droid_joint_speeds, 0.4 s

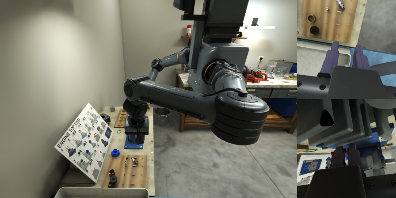R joints 65 43 -123 86 4 13 -122, 466 -124 26, 22 74 -64, -96 29 0, 11. L joints 106 73 -105 119 -77 14 46, 400 325 303, 0 -26 -97, -100 1 0, 30. Torso joints 721. Base. Camera 354 830 772, 0 -89 -46, -100 0 0

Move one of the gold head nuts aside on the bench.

[0.05, 0.08, -0.01, 0.07, -0.02, 0.01, -0.02, 0.93, 0.00, 0.00, 0.00, 0.00, 0.00, 0.00, 0.00, 0.69, 0.000, 0.000, 0.000, 0.000]
